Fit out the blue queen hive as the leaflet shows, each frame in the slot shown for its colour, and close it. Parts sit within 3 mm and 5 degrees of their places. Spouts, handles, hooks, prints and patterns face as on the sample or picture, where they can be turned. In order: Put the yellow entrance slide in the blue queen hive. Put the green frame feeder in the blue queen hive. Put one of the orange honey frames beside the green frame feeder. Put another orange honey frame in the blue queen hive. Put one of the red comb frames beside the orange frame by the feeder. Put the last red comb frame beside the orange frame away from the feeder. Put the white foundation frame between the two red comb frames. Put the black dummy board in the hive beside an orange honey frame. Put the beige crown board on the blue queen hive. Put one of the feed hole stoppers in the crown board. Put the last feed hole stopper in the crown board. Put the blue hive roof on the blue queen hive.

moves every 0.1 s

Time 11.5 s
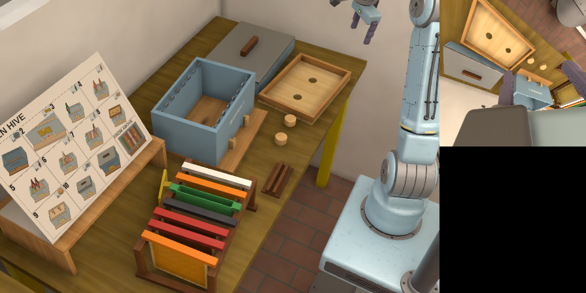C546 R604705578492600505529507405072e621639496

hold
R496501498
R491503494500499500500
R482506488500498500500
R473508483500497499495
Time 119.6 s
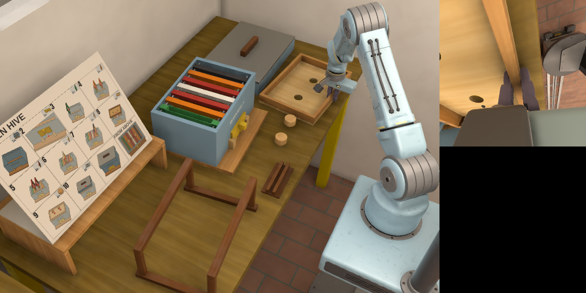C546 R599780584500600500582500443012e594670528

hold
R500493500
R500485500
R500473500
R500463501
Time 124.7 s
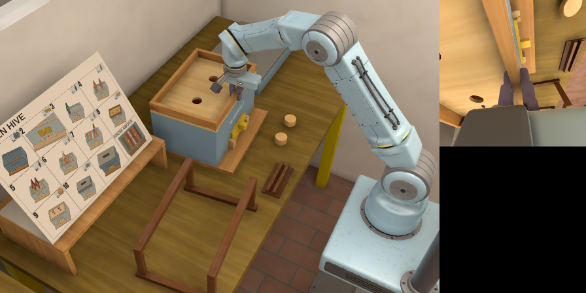C546 R510738535500600501591501458011e560651481

R500501500500499500510
hold
hold
hold
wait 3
R498495501
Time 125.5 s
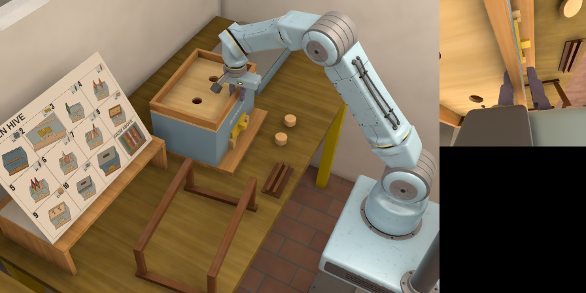C546 R510738535500600501591501459022e560651481

R497487502
R498477501
R501472500501499501503
R507476498502494501500
R513483496503488501507
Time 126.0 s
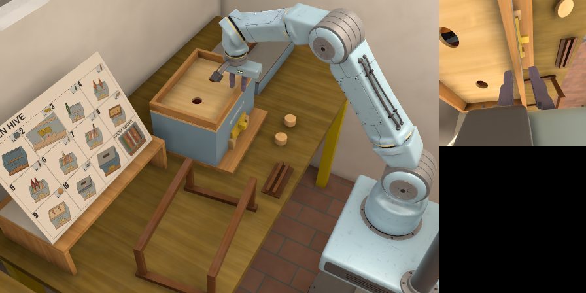C546 R510727535499600502593502462025e564648479

R521494495505481502500
R527504493507475503507
R531515491509471503500
R533525491509470502507
R532532491509471501500
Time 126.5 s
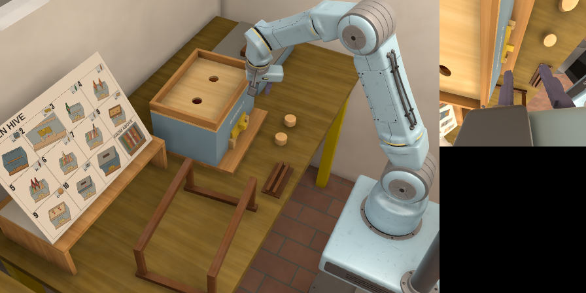C546 R525732531491599513599508510044e577639475

R530536492510473501505
R528539492510475500500
R526539493509477500504
R522535494507480500500
R517529495506484500500
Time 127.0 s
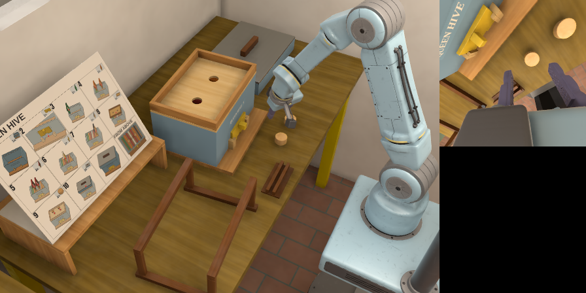C546 R540752527482596523584503554053e582638479

R512521497505489500500
R508513498503493500500
R504507499
R501502500
hold
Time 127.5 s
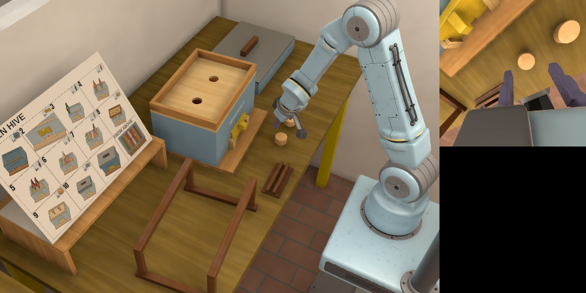C546 R544759526479594526577500564053e581640483

hold
R500506500
R500514500
R501523499
R501530499
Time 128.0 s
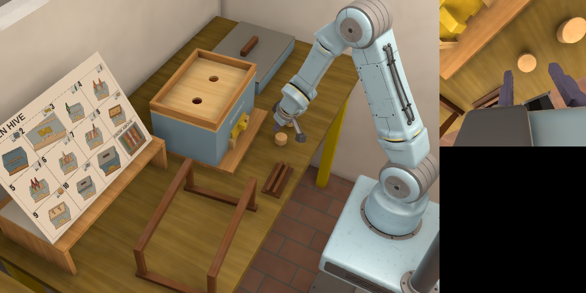C546 R544765525479594526577500564053e577643486

R500532500
R499530501
R500522500
R500514501501500500487
R502507503
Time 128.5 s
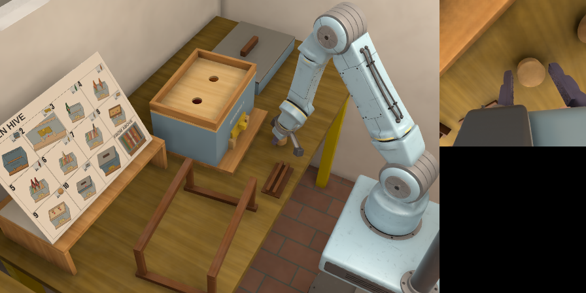C546 R544779526479594526577499564053e567652494

R504502504
R504500503
hold
hold
R500500500500500500496
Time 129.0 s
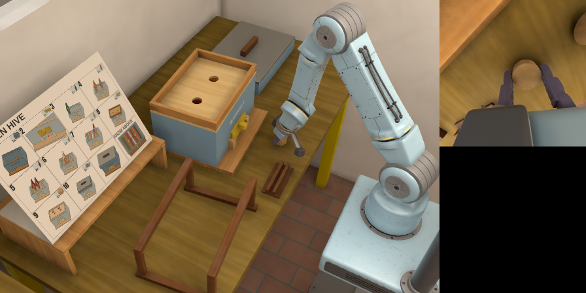C546 R545779527479594526577499564040e568653495

hold
hold
R500500500500500500497
hold
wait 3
R500493501
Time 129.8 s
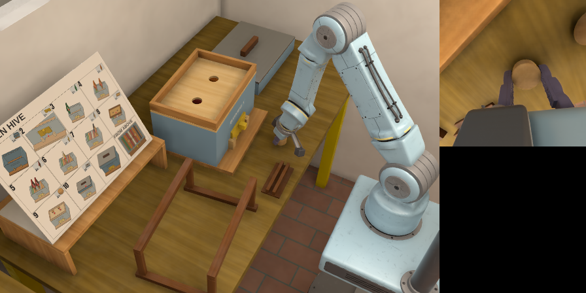C546 R545779527479594526577499564039e568653495

R500484501
R499473500
R497464500
R491456500500498500500
R485452500
